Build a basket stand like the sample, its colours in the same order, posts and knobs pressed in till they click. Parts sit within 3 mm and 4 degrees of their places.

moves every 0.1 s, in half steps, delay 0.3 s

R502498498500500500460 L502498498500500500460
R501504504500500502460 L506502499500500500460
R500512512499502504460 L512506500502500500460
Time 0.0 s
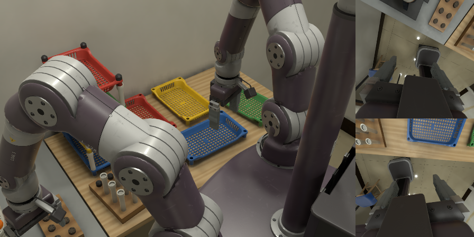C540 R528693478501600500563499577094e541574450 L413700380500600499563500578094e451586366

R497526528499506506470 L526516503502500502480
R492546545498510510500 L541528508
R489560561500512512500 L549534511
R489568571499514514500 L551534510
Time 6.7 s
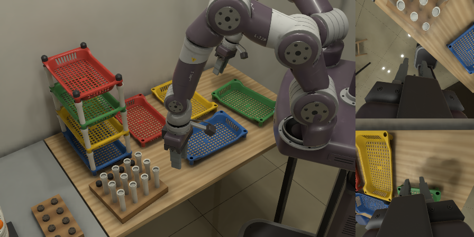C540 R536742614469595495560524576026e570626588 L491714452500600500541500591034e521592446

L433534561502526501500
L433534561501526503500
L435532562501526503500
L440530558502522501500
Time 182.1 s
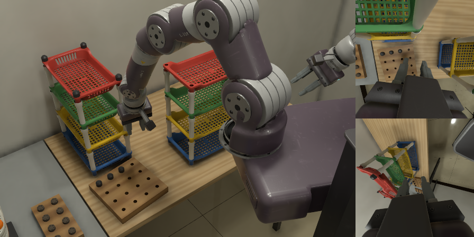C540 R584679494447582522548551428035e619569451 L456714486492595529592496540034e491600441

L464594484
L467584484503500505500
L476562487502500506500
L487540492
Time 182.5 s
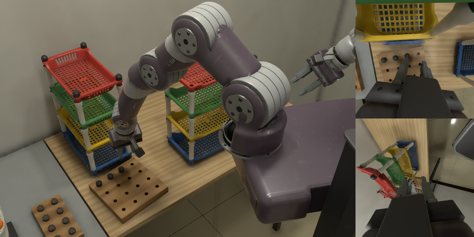C540 R584679494447582522548551428035e619568453 L447736482490595531592498538034e485622439

L495518496
L500504497501500502500
hold
hold
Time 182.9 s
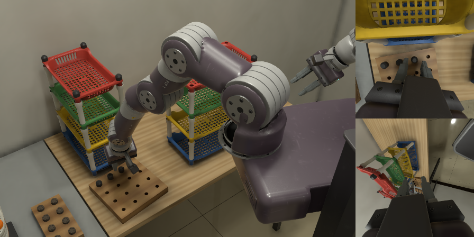C540 R584679494447582522548551428035e619568453 L442748480488594531592499538034e483637437

hold
hold
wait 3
L506498501
hold
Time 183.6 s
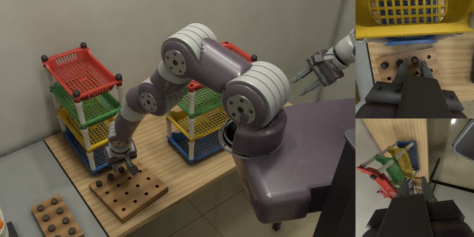C540 R584679494447582522548551428035e619568453 L442748480487594532593500538034e483638437

hold
L502496499
hold
L502500499
L500508503
L497518507
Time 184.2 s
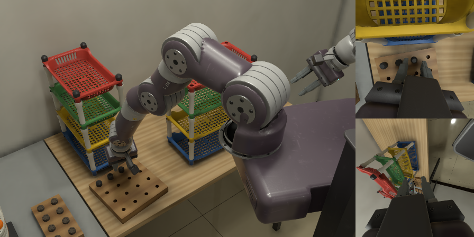C540 R584679494447582522548551428035e619568453 L443748481487594532593500538034e483638437

L497524507
L497522507
L500512503
L503502500500498500500
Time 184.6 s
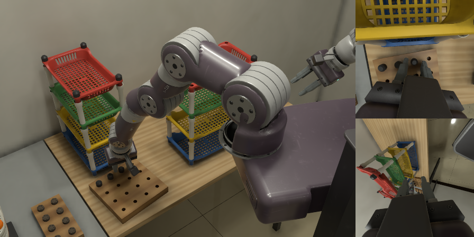C540 R584679494447582522548551428035e619568453 L442751482487594532592500538034e483641438

hold
L502496499501500502466
hold
L502498499500500500500
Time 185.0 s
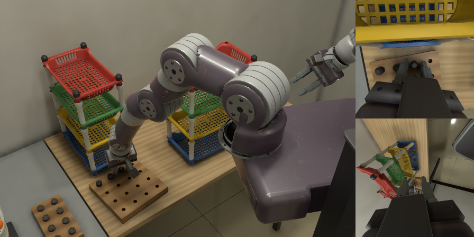C540 R584679494447582522548551428035e619568453 L442754483487594531592500539034e483644438

hold
L503496498
L503484498
L502468499
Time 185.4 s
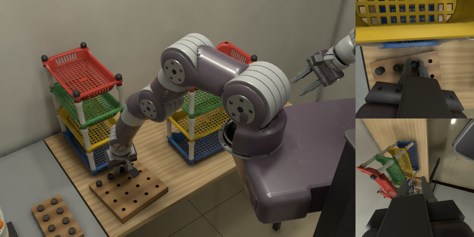C540 R584679494447582522548551428035e619568453 L442754483487594532592500538019e483644438

L502442499
L504418499
L507402500
L511394502
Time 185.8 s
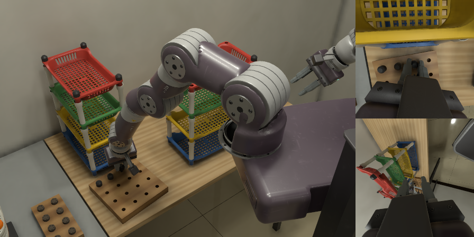C540 R584679494447582522548551428035e619568453 L442749483487594532592500539019e483641438

L515392504
L518392505
L521394509
L526396513
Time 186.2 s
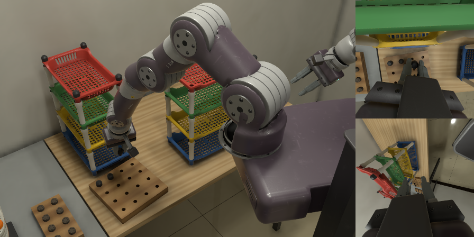C540 R584679494447582522548551428035e619568453 L443729483486594532592500539019e484622438

L532396517
L538398522
L542406532499498498500
L549414541
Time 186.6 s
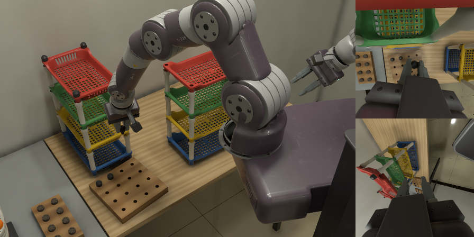C540 R584679494447582522548551428035e619568453 L448704486486594532592500539019e490596438

L553424551500496500500
L559432559502496499500
L560438565500496497500
L560438568500496497500
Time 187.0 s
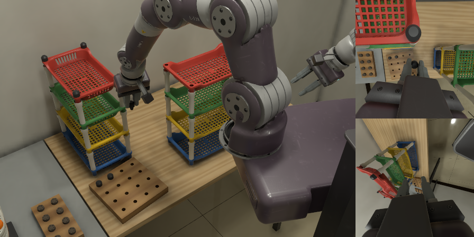C540 R584679494447582522548551428035e619568453 L456688493486594531592501540019e495584439

L556438568500496500500
L552438571500496500500
L554450570502496499500
L552468564502496499500
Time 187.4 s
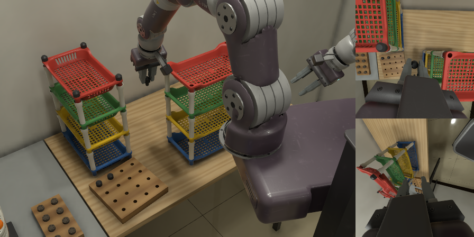C540 R584679494447582522548551428035e619568453 L468675508485594531590500543019e503575444

L541486547
L526494530
L514498512
hold
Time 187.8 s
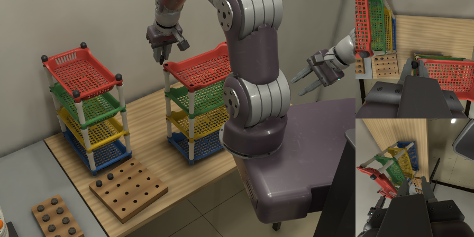C540 R584679494447582522548551428035e619568453 L479666522484594530589500546019e510573450

L499498496
hold
hold
hold
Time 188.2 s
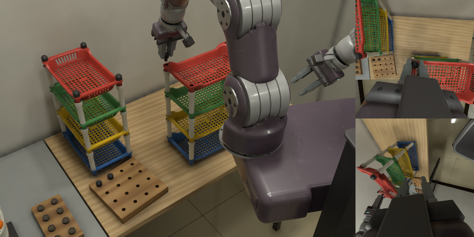C540 R584679494447582522548551428035e619568453 L481666525484594530589500546019e511574452

hold
L504504495
L504510492
L503516493
L502518496
L500520497
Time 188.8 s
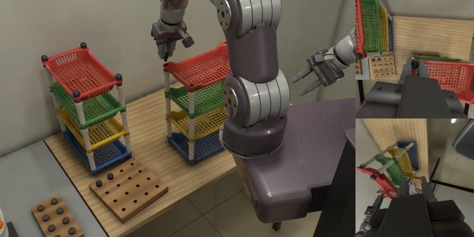C540 R584679494447582522548551428035e619568453 L481666525484594530589500546019e511574452

L500522497
L501522494
L503518493
L505526489
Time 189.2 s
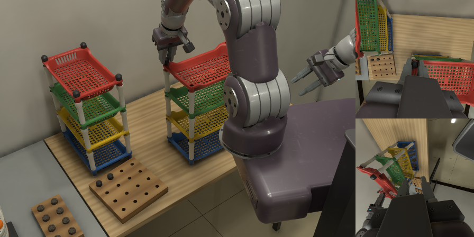C540 R584679494447582522548551428035e619568453 L481671524484594530589500546019e511577454

L503532490
L502534489
hold
L503528490
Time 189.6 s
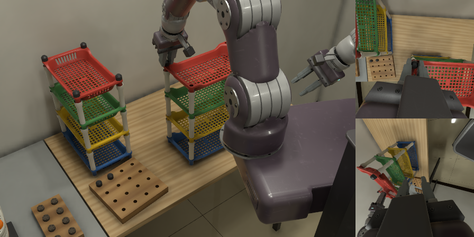C540 R584679493447582522548551428035e619568453 L481672524483593532589500546019e511577454

hold
L503524490
L501512494
L500500497493500497515
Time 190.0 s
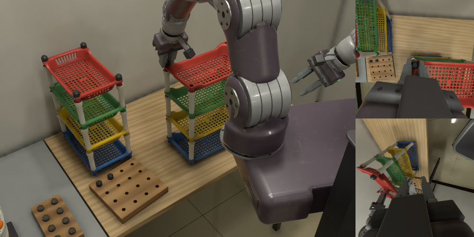C540 R584679493447582522548551428035e619568453 L482673524483593533589500546019e511577454

L500498497
hold
hold
L504492495
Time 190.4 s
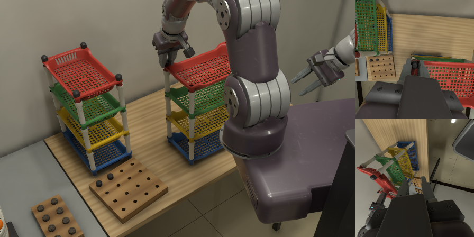C540 R584679494447582522548551428035e619568453 L481674524484594531589500546033e511577454

L504484492
L505474489
L500470476
L494472460
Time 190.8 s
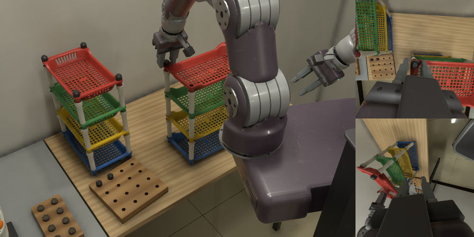C540 R584679494447582522548551428035e619568453 L482673523484594530589500546034e511577454

L478488437500500497500
L464512420499502496500
L455542422499502496500
L450566435499502496500
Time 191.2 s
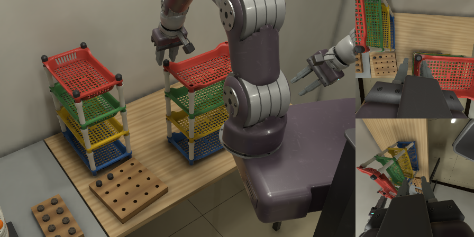C540 R584679494447582522548551428035e619568453 L481667517484594530589500546034e512572449

L450582450499502496500
L452588460
L455592463500502500500
L457592464500502500500
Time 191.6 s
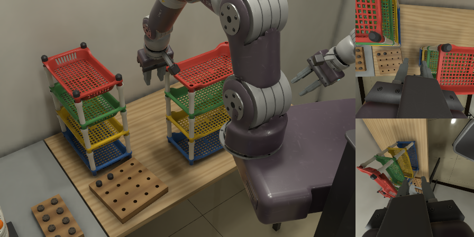C540 R584679494447582522548551428035e619568453 L471678502489595531589496545034e505572443

L455590461
L454590459
L451590459
L452588460501498504500
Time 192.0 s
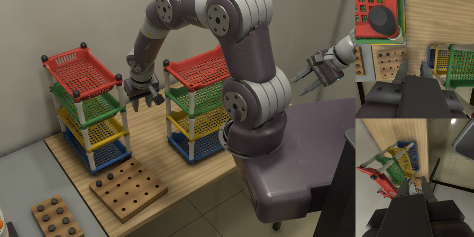C540 R584679494447582522548551428035e619568453 L461698495491595530590495543034e496587444

L452588460
L451588459501498504500
L451586459499496506500
L451586459500496507500
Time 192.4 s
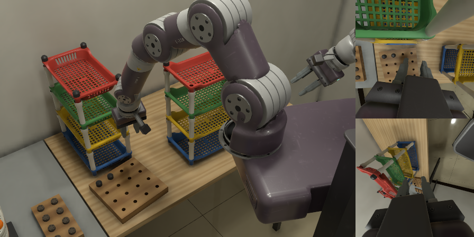C540 R584679494447582522548551428035e619568453 L451718486490595530590495544034e488604441

L454582462
L459574466502498506500
L470554475
L481532484501498504500
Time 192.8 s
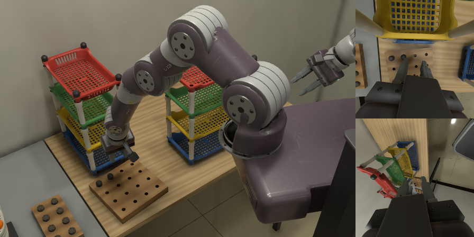C540 R584679494447582522548551428035e619568453 L440737477487594530589498546034e482623437

L490512492
hold
hold
hold
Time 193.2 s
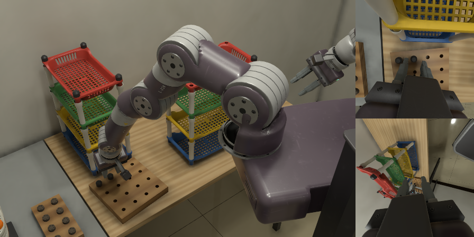C540 R584679494447582522548551428035e619568453 L435748472485594530589499546034e480637433

hold
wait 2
L501510504
L499522508
L497528510498500501500
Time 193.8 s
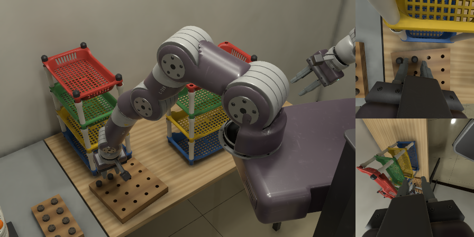C540 R584679494447582522548551428035e619568453 L434748472484594530588500547034e480638433

L497526510
L499516506e495514506
hold
hold
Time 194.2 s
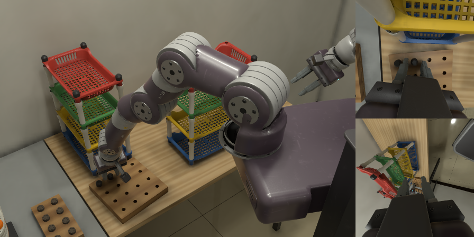C540 R584679494447582522548551428035e619568453 L433752474484594530589500547034e479642434

L502496499500500500466
hold
hold
hold
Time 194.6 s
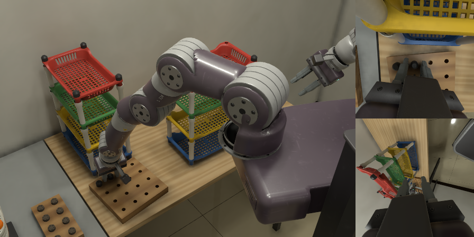C540 R584679494447582522548551428035e619568453 L433754475484594530588501547034e478644435

L503494498
L503484498
L502468499
L507444503
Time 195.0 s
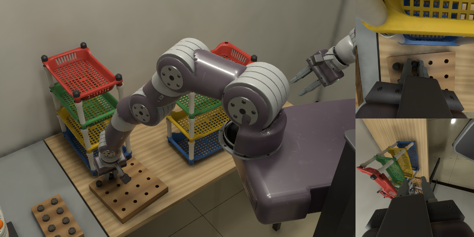C540 R584679494447582522548551428035e619568453 L433754475484594530589500546019e478644435

L513420508
L523404515500500500500
L531398520
L536398523
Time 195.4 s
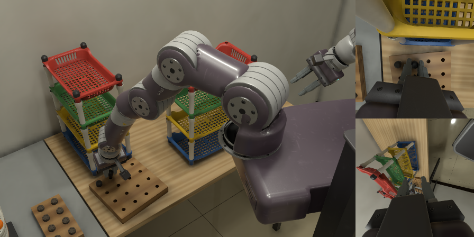C540 R584679494447582522548551428035e619568453 L434745476484594530588501547019e479633436

L537400525
L538400527
L540402528
L541402530500504497500
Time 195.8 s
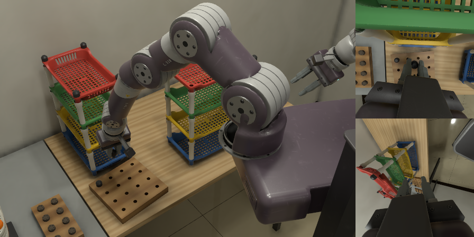C540 R584679494447582522548551428035e619568453 L439727479483594530588501547019e482617438

L544402531500508497500
L546402531500510500500
L546406534500512500500
L550408536499512498500
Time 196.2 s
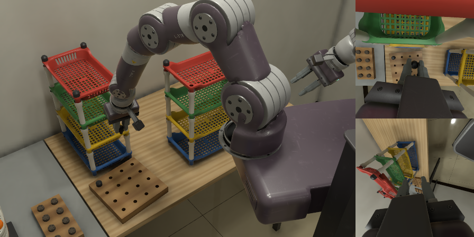C540 R584679494447582522548551428035e619568453 L446706486484594530589501546019e488597440

L551408538499512498500
L555410540499512498500
L559414542500512497500
L564422546502514499500
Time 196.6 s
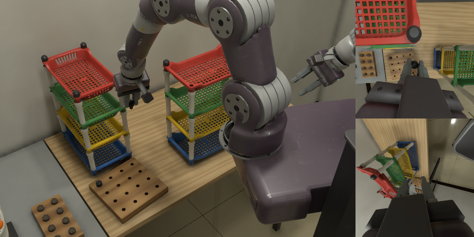C540 R584679494447582522548551428035e619568453 L456687493486594531592501539019e495580441

L570430551500514500500
L576444556499512498500
L581456563500512497500
L583472566502514499500
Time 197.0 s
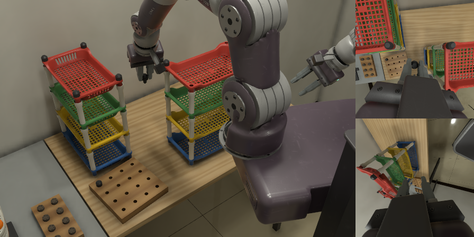C540 R584679494447582522548551428035e619568453 L468669502489594532595501531019e504568440

L584482568502514499500
L586490569502512499500
L587496571502512499500
L587500571502512499500
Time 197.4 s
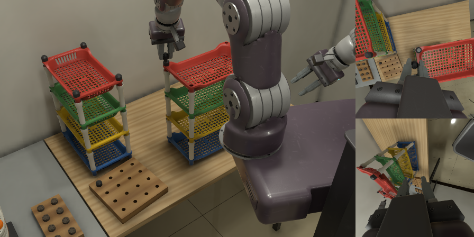C540 R584679494447582522548551428035e619568453 L486660517492594533598501521019e513566446

L585502572502514499500
L582506572502514499500
L582510572502512499500
L582514572502512499500
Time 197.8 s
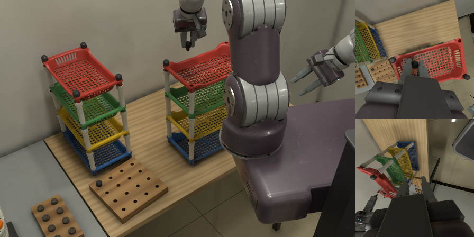C540 R584679494447582522548551428035e619568453 L501659531495594533599501514019e519569453

L581518570502512499500
L578522565502512499500
L569522559502512499500
L550516543
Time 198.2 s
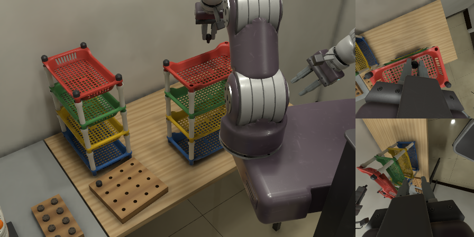C540 R584679494447582522548551428035e619568453 L518662546498594533600501504019e525578464

L532510524503504500500
L514504510
hold
L500496497
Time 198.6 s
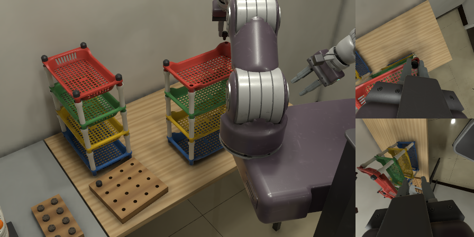C540 R584679494447582522548551428035e619568453 L532666559501594533600500497019e532591473

hold
hold
hold
hold
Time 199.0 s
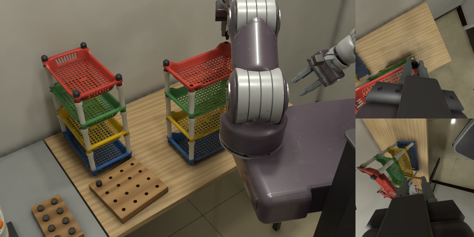C540 R584679494447582522548551428035e619568453 L534667560501594534600501496019e533593474

hold
hold
L498498497
hold
L498498497
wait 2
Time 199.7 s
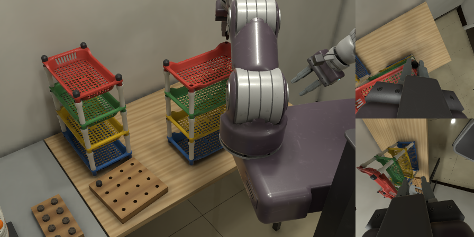C540 R584679494447582522548551428035e619568453 L534667561501594534600501496019e533593474

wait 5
L499502491
L497506485
L496512488
L498518494
L498522497
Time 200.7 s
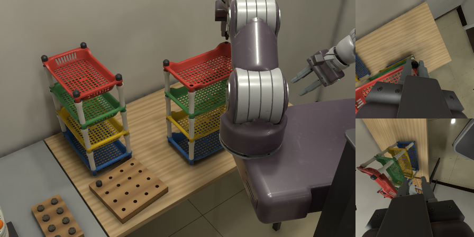C540 R584679494447582522548551428035e619568453 L534667560501594534600501496019e533592474

L499522498
L499522496
L500522493
L499530488
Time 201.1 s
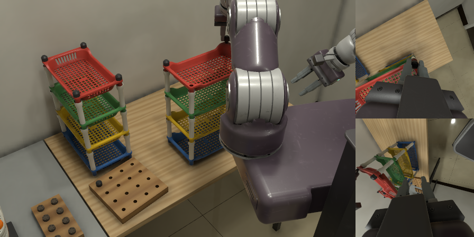C540 R584679494447582522548551428035e619568453 L533672559501594534600501496019e532594474

L499538488
L499538488
hold
hold
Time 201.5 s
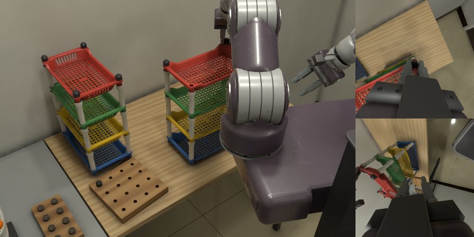C540 R584679493447582522548551428035e619568453 L533673559501593536600501496019e532594474

L499518491
L500502493492500499515
L499500496
L499498496497500500500
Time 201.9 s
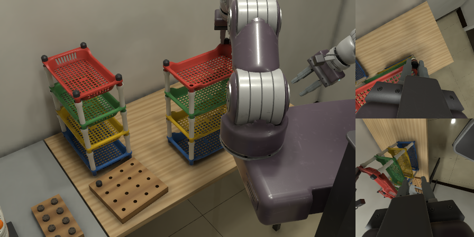C540 R584679493447582522548551428035e619569453 L533673559501593537600501496019e532594474

hold
L500496493
L500486493
L498476490
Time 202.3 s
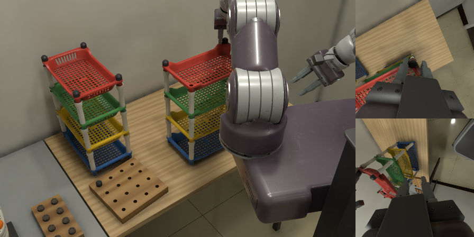C540 R584679494447582522548551428035e619568453 L534673559501594534600500496034e532594474

L492472481
L483474473
L463478458500496500500
L442482443500492497500
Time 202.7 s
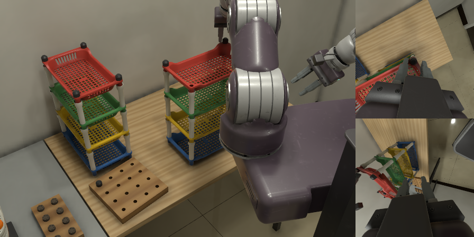C540 R584679494447582522548551428035e619568453 L533670557501594534600500496034e532592473

L429486430502490496500
L423490425499490496500
L420492424499490496500
L418494426500490497500
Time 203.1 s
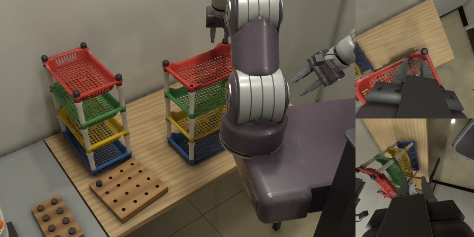C540 R584679494447582522548551428035e619568453 L524666548501594535600499500034e528582467

L418496426499490498500e462474453
L418498426499490498500e463480455
Re501500502 L418500426499490498500e464486457
L417504427499488498500
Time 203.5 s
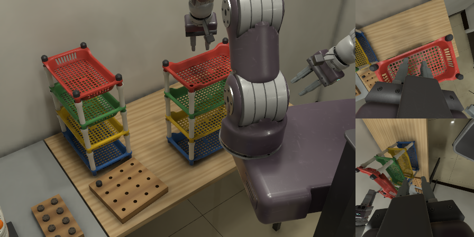C540 R584679494447582522548551428035e619568453 L507665532501593536600496507034e520572456

L416514429499488498500
L417524434499490498500
L422542438497490500500
L431560444496490501500
